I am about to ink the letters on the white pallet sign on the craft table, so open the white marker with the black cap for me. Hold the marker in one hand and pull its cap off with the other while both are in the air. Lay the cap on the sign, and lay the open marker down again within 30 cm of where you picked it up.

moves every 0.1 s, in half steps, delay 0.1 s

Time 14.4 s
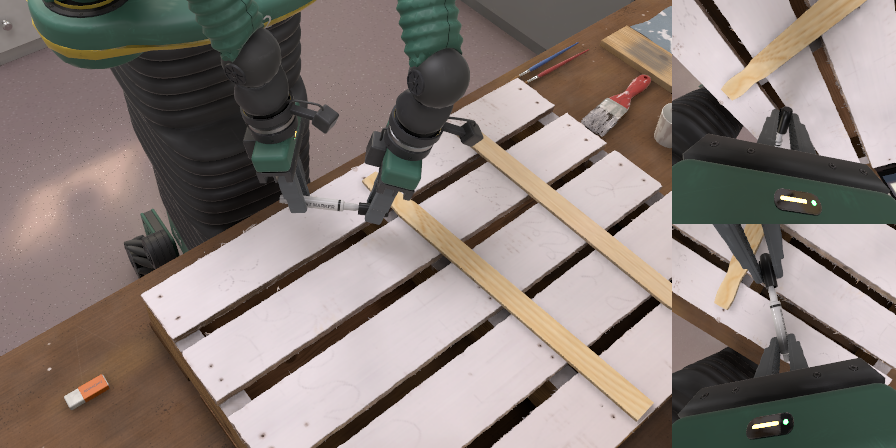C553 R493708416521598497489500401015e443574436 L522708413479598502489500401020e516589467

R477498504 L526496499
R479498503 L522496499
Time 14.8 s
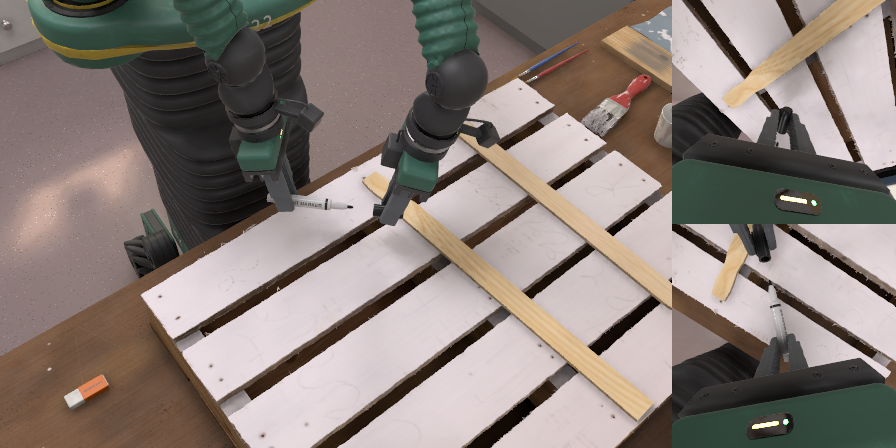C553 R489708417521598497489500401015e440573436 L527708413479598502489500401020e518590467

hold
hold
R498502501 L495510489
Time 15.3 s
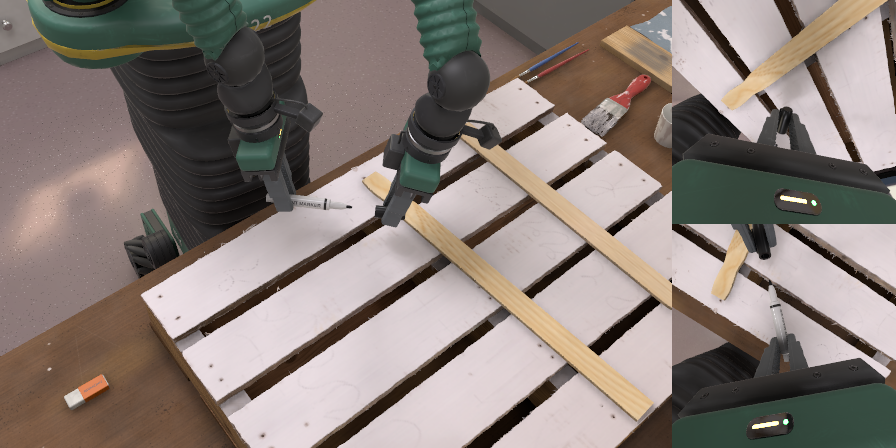C553 R489708417521598497489500401015e440573435 L527709412479598502489500401020e518592466

R500518500 L494556481
R500520500 L495550489
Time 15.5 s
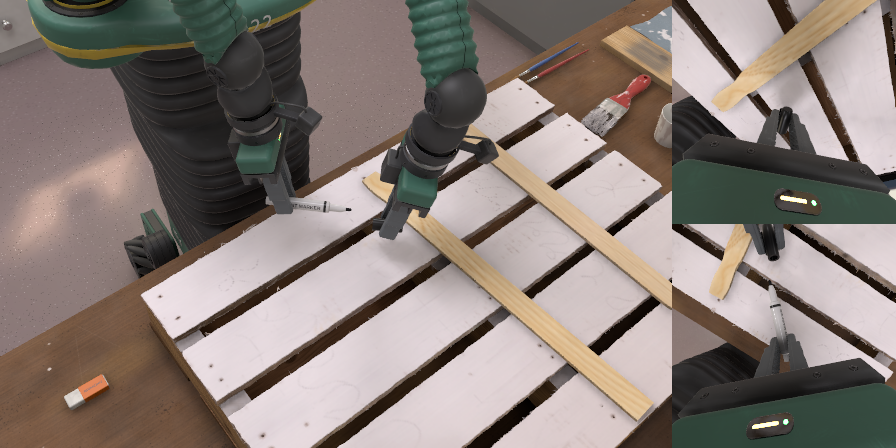C553 R489710417521598497489500401015e441574435 L526714409479598503489501401020e519596463

R500518500 L498534496
R498516501500500500500 L498516501
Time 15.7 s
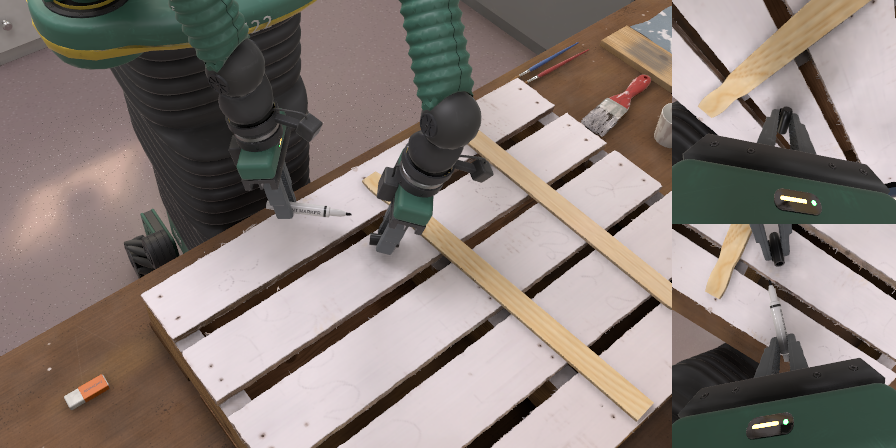C553 R489712416521598498489500401015e442576434 L526720407479598503489501401020e519601461

R499512503 L498506501498500501520
R499508503
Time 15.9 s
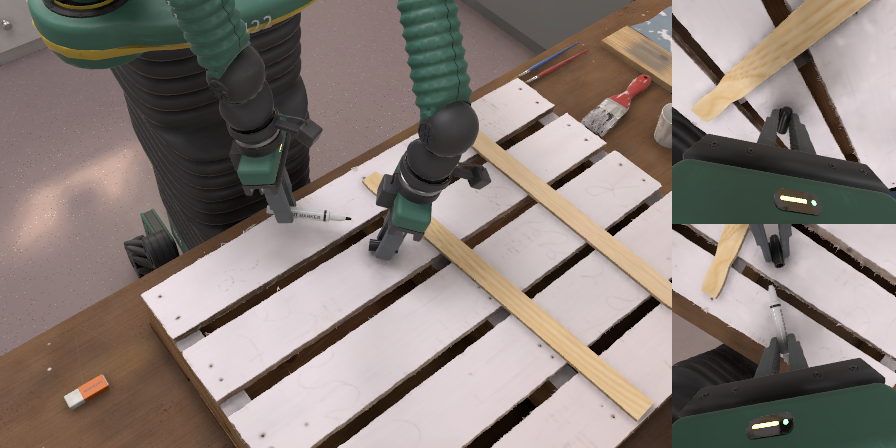C553 R489715416521598498489500401015e444577432 L526722407479598503489500401020e519603460

R501506502 L501498502
hold
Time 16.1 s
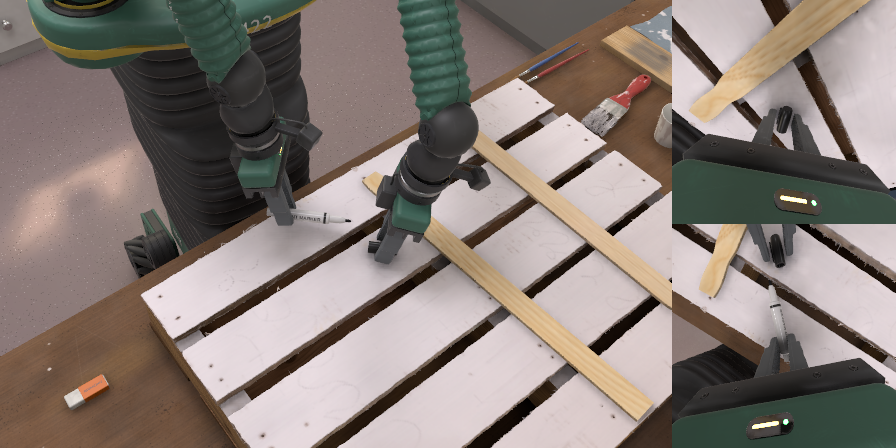C553 R489716416521598498489500401015e444578432 L526723407479598502488500401035e520603460

hold
L499498503
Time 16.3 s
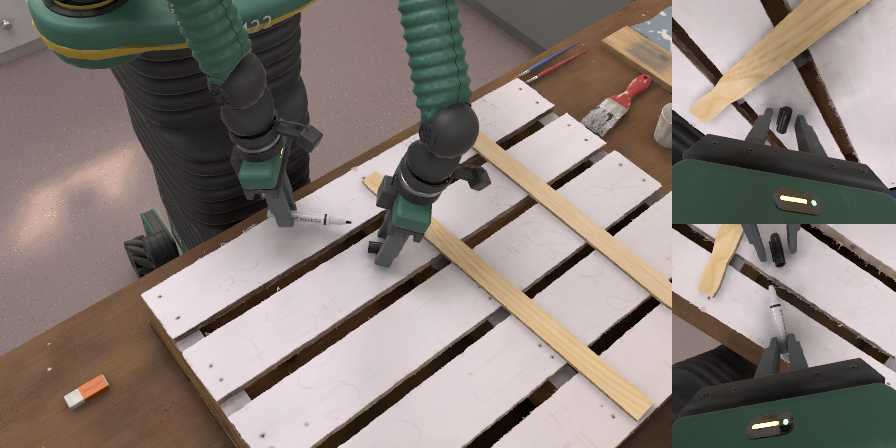C553 R489717416521598498489500401015e445579432 L526723407479598502489500401040e520603460

hold
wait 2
R498510501 L501470506
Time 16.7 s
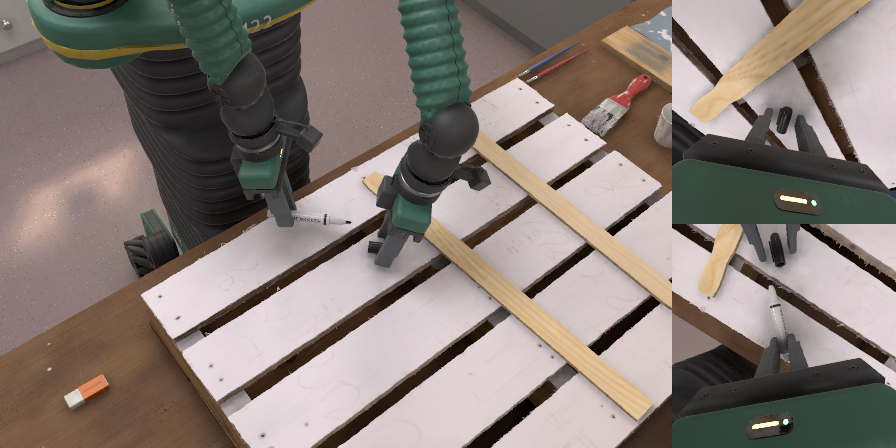C553 R489716416521598498489500401015e445578432 L526723407479598502489500401040e520603460

R498524501 L501440513
R499526503 L503416525
